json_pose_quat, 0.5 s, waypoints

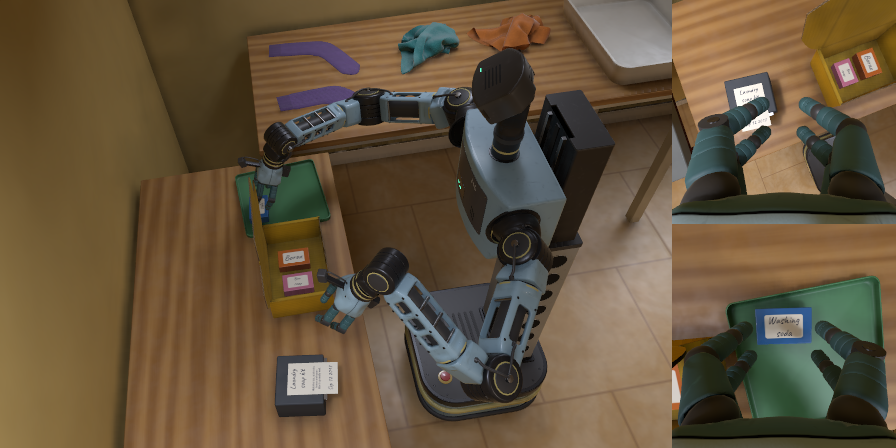R 636 -239 83, 36 -3 -93, -8 -100 0, 64, tips 19 -40 131, 19 40 131, -19 40 131, -19 -40 131. L 500 271 247, 50 -19 -85, -36 -93 0, 30, tips 19 23 131, 19 -23 131, -19 -23 131, -19 23 131. Base. Camera 521 911 1346, -5 -62 -78, -99 14 -5
{"right": {"position": [0.636, -0.239, 0.083], "rotation": [0.009, 0.982, -0.037, 0.183], "gripper": 0.064, "thumb": [0.019, -0.040, 0.131], "index": [0.019, 0.040, 0.131], "middle": [-0.019, 0.040, 0.131], "ring": [-0.019, -0.040, 0.131]}, "left": {"position": [0.500, 0.271, 0.247], "rotation": [0.051, 0.944, -0.176, 0.273], "gripper": 0.030, "thumb": [0.019, 0.023, 0.131], "index": [0.019, -0.023, 0.131], "middle": [-0.019, -0.023, 0.131], "ring": [-0.019, 0.023, 0.131]}, "base": [0.000, 0.000, 0.000]}

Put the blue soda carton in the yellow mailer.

{"right": {"position": [0.637, -0.241, 0.071], "rotation": [0.010, 0.982, -0.037, 0.186], "gripper": 0.098, "thumb": [0.019, -0.058, 0.131], "index": [0.019, 0.058, 0.131], "middle": [-0.019, 0.058, 0.131], "ring": [-0.019, -0.058, 0.131]}, "left": {"rotation": [0.053, 0.944, -0.182, 0.272], "thumb": [0.019, 0.023, 0.132], "index": [0.019, -0.023, 0.132], "middle": [-0.019, -0.023, 0.132], "ring": [-0.019, 0.023, 0.132]}}
